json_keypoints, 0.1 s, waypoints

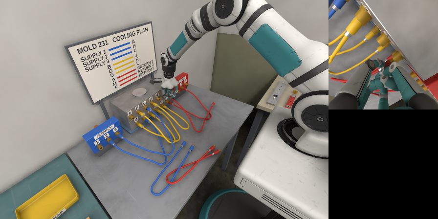R 698 -109 126, 10 0 -99, -7 -100 -1, 15, tips 0 -7 145, -15 4 119, 8 18 151, -10 17 149, 21 7 91. Base. Camera 140 459 678, 57 -53 -63, -73 -68 -9
{"arm": {"points": [686.2, -109.0, 245.6, 699.4, -91.7, 126.3, 697.1, -126.8, 126.1], "thumb": [0.0, -7.5, 145.4], "index": [-14.5, 4.0, 119.0], "middle": [8.1, 17.9, 150.6], "ring": [-10.0, 16.9, 148.9], "little": [20.6, 7.3, 91.0]}, "base": [0.0, 0.0, 0.000]}

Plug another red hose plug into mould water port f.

{"arm": {"points": [690.4, -110.3, 246.7, 709.0, -100.5, 128.1, 707.7, -120.9, 127.9], "thumb": [0.0, 11.4, 132.8], "index": [-16.2, 5.4, 116.3], "middle": [-0.3, -0.7, 140.7], "ring": [-1.1, -0.1, 138.8], "little": [20.2, 6.1, 93.7]}, "base": [0.0, -0.1, 0.000]}
